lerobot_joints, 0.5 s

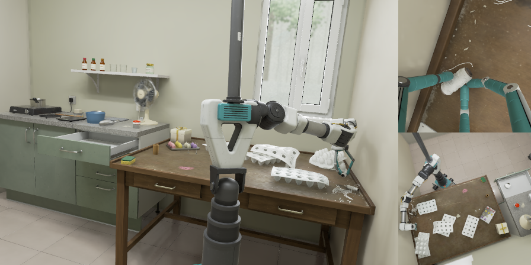R joints -22 75 47 54 -124 93 86, 272 -874 29, -13 -19 -97, 67 70 -23, 18, tips 0 -29 200, 5 8 199, -7 4 197. Torso joints 260. Base. Camera -1064 478 509, 94 -30 -17, -30 -95 7
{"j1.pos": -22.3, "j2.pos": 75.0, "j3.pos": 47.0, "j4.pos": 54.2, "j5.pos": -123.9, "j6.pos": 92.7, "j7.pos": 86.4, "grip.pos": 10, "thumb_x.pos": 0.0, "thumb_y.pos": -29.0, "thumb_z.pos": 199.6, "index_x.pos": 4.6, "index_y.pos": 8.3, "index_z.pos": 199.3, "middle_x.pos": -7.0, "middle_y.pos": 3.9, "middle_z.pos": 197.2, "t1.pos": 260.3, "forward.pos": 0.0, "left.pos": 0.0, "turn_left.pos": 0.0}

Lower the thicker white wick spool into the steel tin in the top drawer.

{"j1.pos": -22.7, "j2.pos": 79.1, "j3.pos": 55.2, "j4.pos": 60.8, "j5.pos": -124.0, "j6.pos": 105.5, "j7.pos": 89.5, "grip.pos": 2, "thumb_x.pos": 0.0, "thumb_y.pos": -22.1, "thumb_z.pos": 198.1, "index_x.pos": -0.7, "index_y.pos": -0.3, "index_z.pos": 196.2, "middle_x.pos": -6.0, "middle_y.pos": 3.1, "middle_z.pos": 197.2, "t1.pos": 260.3, "forward.pos": -0.1, "left.pos": 0.1, "turn_left.pos": 0.0}
